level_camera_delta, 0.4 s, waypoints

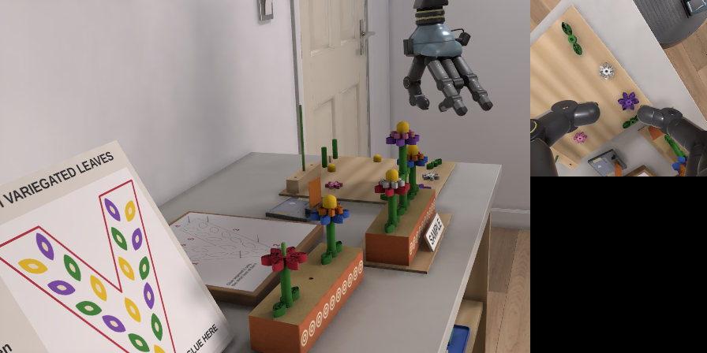R 342 273 1316, 3 100 -7, 40 -8 -91, 42, tips 0 -34 158, 30 124 157, 0 32 161, -30 123 159. Camera 442, -2 29 96, 100 7 0

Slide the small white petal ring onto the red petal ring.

R505618518501493501501t500500500i500500500m500500500r500503497
